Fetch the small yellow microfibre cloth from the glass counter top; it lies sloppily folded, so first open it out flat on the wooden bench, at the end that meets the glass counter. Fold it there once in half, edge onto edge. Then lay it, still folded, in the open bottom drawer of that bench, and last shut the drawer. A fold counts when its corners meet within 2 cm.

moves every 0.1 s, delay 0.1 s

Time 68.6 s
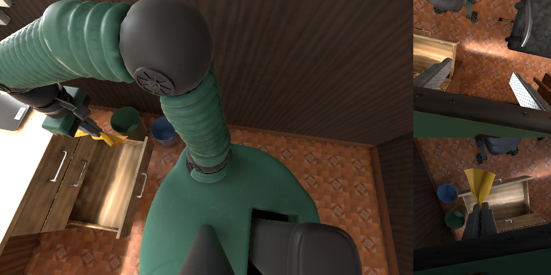C569 R420634304501600499483500401003e492539288 L394637166501600500483500401110e465541183 E420569

hold
hold
hold
hold
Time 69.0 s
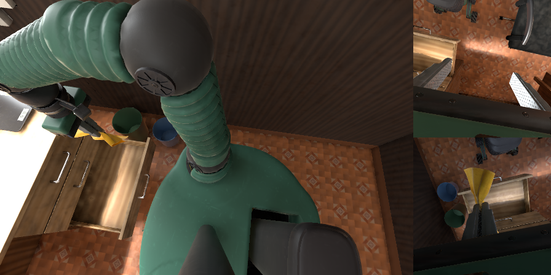C569 R419633304500600500483500401003e491539288 L393637167500600500483500401110e464541183 E420569

hold
hold
hold
hold
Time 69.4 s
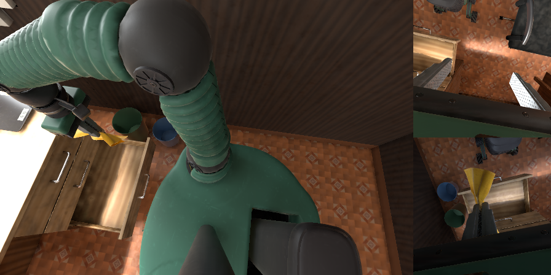C569 R419634304500600500483500401003e492539289 L393637167500600500483500401110e465541183 E420569

hold
E502500
E516499
E542497
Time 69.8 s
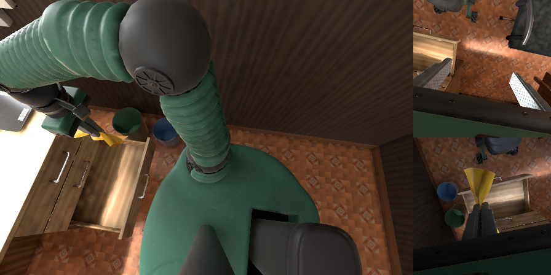C569 R419633304500600500483500401003e491539289 L392637167500600500483500402110e464541184 E420569

E575494
E607491
E630488
E643487
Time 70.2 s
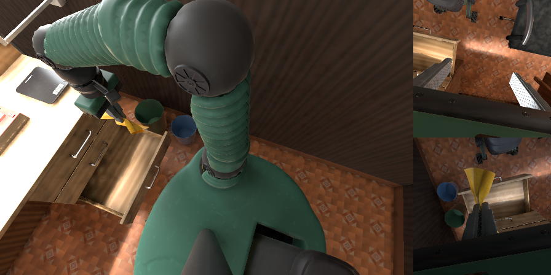C568 R440634323500600500458500409003e506539289 L379637197500600500458500409110e452541194 E435568

E644487
E632489
E610491
E577493
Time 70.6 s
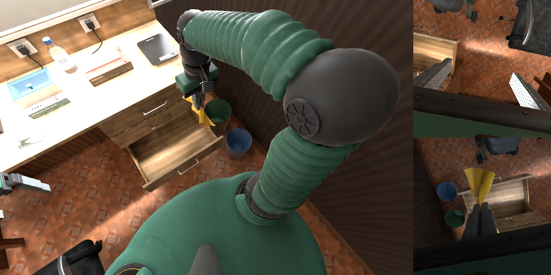C564 R509635340500600499410500456003e539540273 L382638281500600500410500456110e438542233 E474564

hold
hold
hold
hold
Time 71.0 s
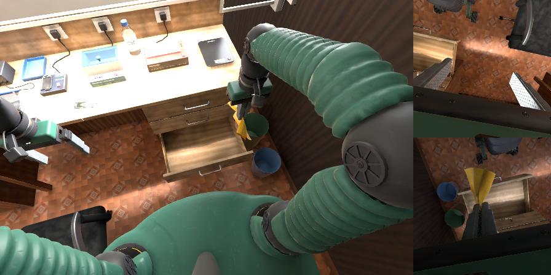C563 R530635336500600500403500475003e546540264 L394639303500600500403500475110e439543245 E485563

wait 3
L501499499
R501501499 L501501499
R501505499e500506501 L501504499e499506501
R501509499e500511501 L500508499e500511500
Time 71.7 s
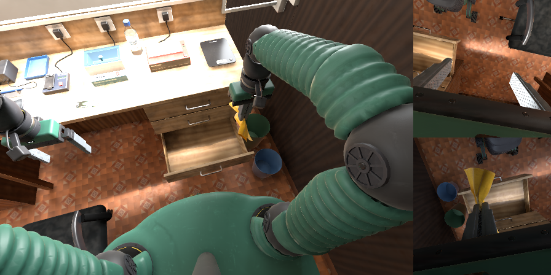C563 R530636336500600499403500475003e546540264 L394639304500600500403500475110e439543245 E486563

R500511499e500515500 L500512499e500515500
R500514499e500517501 L501514499e500517501
R501518499e500520501 L501518499e500520501
R501521499e500522501 L501521499e499522501
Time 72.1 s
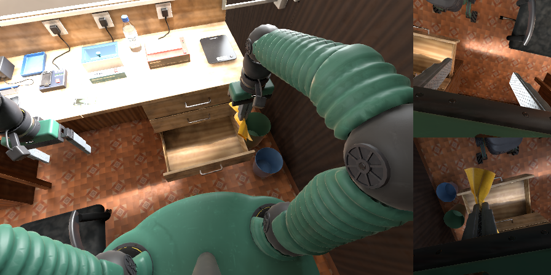C563 R530635336500600499403500475003e546540264 L394639304500600500403500475110e439543245 E486563

R500524499e501522502 L501524499e499523501
R500526499e501522503 L500525499e499522502
R501524499e500522502 L500523499e499522502
R501520499e500522501 L501520499e499522501
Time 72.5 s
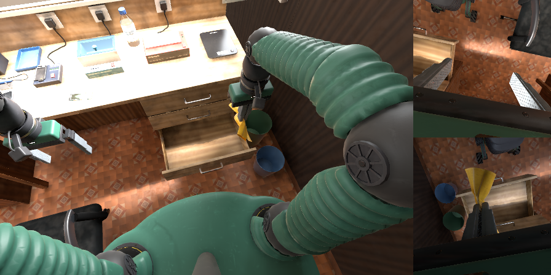C563 R530637336500600499403500475003e546539265 L394640304500600500403500475110e438542246 E486563

R501520499e500522501 L501520499e500522500
R501520499e500522501 L501521499e500522501
R500521499e500522501 L501521499e499522501
R500519499e500522500 L500519499e500522500
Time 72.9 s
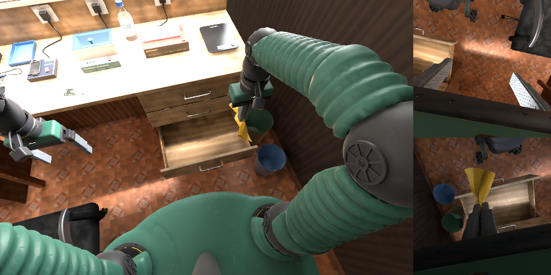C563 R530637336500600500403500475003e546540265 L394640304500600500403500475110e438543246 E486563

R501520499e500522500 L500519499e500522500
R501521499e500522501 L501521499e500522501
R501521499e501522501 L501520499e499522501
R501519499e501522500 L501519499e500522500
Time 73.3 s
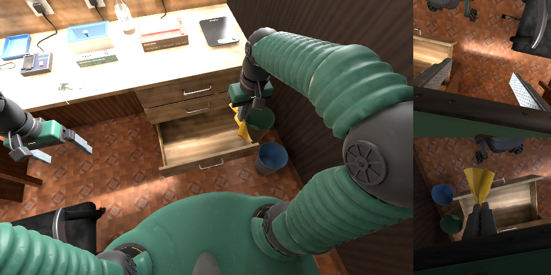C563 R530637336500600500403500475003e546540265 L394640304500600500403500475110e438543246 E486563

R501520499e500522501 L500520499e500522500
R500520499e500522501 L501520499e500522501
R500522499e500522501 L501522499e499522501
R501521499e500522501 L501521499e499522501
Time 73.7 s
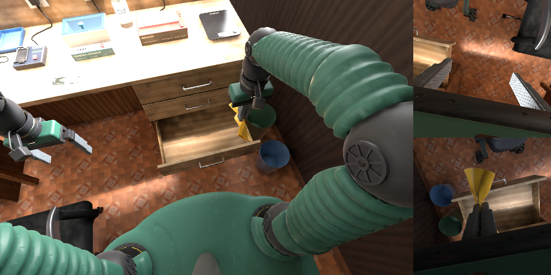C563 R530637336500600500403500475003e546540265 L394640304500600500403500475110e438543246 E486563

R501520499e500522501 L500520499e499522501
R501519499e500522500 L500518499e500522500
R500520499e500522501 L501520499e500522501
R500520499e500522501 L501520499e500522501
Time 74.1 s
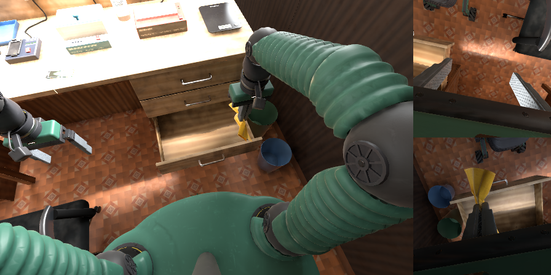C563 R530637336500600500403500475003e546540265 L394640304500600500403500475110e438543246 E486563

R501521499e500522501 L501521499e499522501
R501520499e500522501 L500520499e499522500
R500521499e500522501 L500521499e499522501
R500520499e500522501 L501519499e500522501
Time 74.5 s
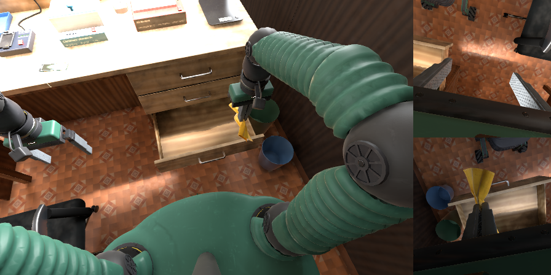C563 R530637336500600499403500475003e546539265 L394640304500600500403500475110e438542246 E486563

R501520499e500522501 L501520500e500522501
R501520499e500522500 L501520500e500522501
R500520499e500522501 L500520499e500522501
R500521499e501522501 L500520499e499522500
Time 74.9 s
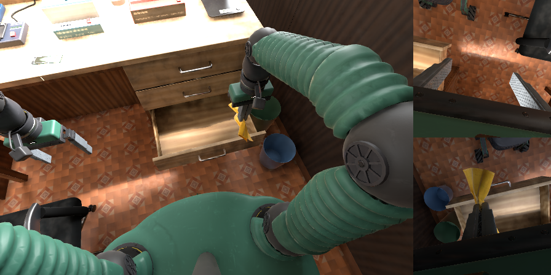C563 R530637336500600499403500475003e546540265 L394640304500600500403500475110e438543246 E486563

R501520499e501522501 L500520499e499522500
R501521499e500522501 L501521499e500522501
R501520500e500522501 L501520499e500522501
R500520499e500522501 L501520499e500522500
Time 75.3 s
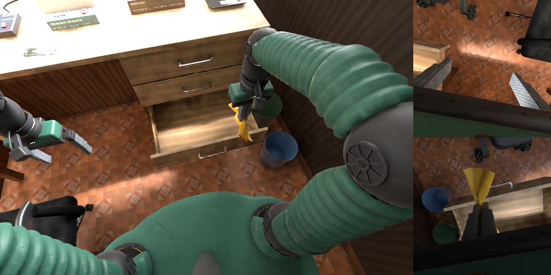C563 R530637336500600500403500475003e546540265 L394640304500600500403500475110e438543246 E486563

R501520499e500522501 L500520499e499522500
R500521499e500522501 L500520499e499522501
R500519499e500522501 L500519499e500522501
R501516499e500522499 L501516500e501521500
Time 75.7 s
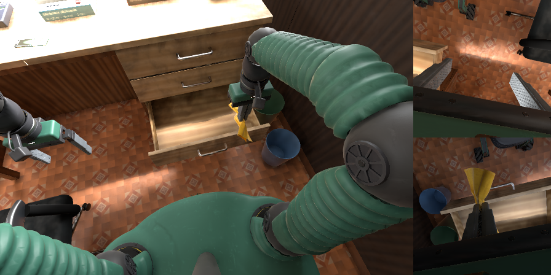C563 R530637336500600499403500475003e546540265 L394640304500600500403500475110e438543246 E486563

R501513499e500520498 L501513500e501520499
R501509500e500514500 L501509499e500514499
R501506500e500508501 L500505499e500508500
L500502499
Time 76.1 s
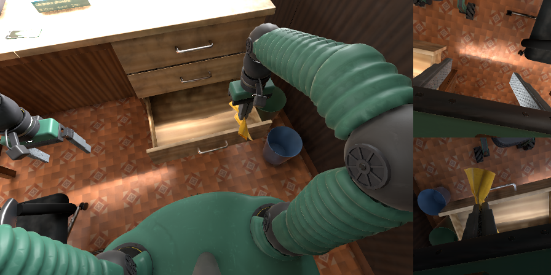C563 R530635336500600500403500475003e546540264 L394638304500600500403500475110e439543245 E486563

hold
hold
hold
hold
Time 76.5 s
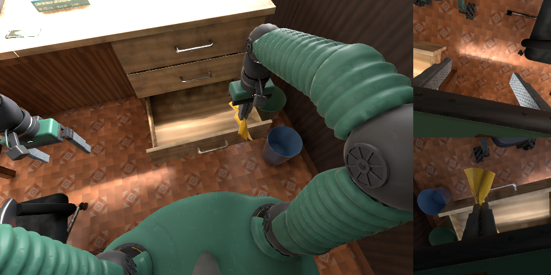C563 R530635336500600500403500475003e546540264 L394638304500600500403500475110e439543246 E486563

R494503503500500501500
R487508508500500502500
R477516516499500503500
R468522522499500504500
